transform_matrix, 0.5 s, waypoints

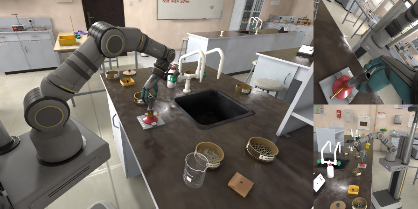R 448 -59 121, 0 0 -100, -99 17 0, 29, tips 12 18 104, 20 60 105, 6 60 105. Camera -61 -490 503, 68 52 -52, 62 -78 2
matrix: -0.166 -0.986 -0.003 0.448 -0.986 0.166 0.001 -0.059 -0.001 0.003 -1.000 0.121; gripper: 0.029; thumb: 0.012 0.018 0.104; index: 0.020 0.060 0.105; middle: 0.006 0.060 0.105

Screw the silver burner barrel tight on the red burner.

matrix: -0.191 -0.981 -0.003 0.447 -0.981 0.191 0.001 -0.059 0.000 0.003 -1.000 0.121; gripper: 0.012; thumb: 0.012 0.029 0.104; index: 0.020 0.050 0.105; middle: 0.006 0.050 0.105
